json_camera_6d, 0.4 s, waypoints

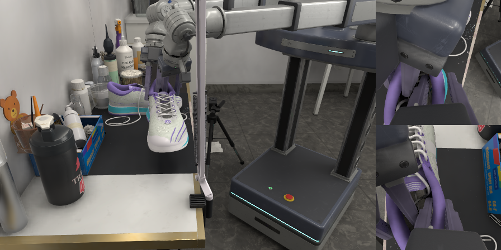R -104 -82 841, -10 99 4, -99 -10 3, 17. L -51 -95 861, -14 55 82, 91 -25 32, 28. Camera 479, 0 -88 -48
{"right": {"position": [-0.104, -0.082, 0.841], "rotation": [-0.037, 0.041, -0.998, -0.994, -0.100, 0.033], "gripper": 0.017}, "left": {"position": [-0.051, -0.095, 0.861], "rotation": [-0.388, -0.793, 0.469, 0.911, -0.254, 0.324], "gripper": 0.028}}

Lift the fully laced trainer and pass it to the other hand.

{"right": {"position": [-0.104, -0.083, 0.841], "rotation": [-0.039, 0.035, -0.999, -0.995, -0.097, 0.035], "gripper": 0.000}, "left": {"position": [-0.047, -0.114, 0.842], "rotation": [-0.354, -0.885, 0.302, 0.912, -0.254, 0.323], "gripper": 0.028}}
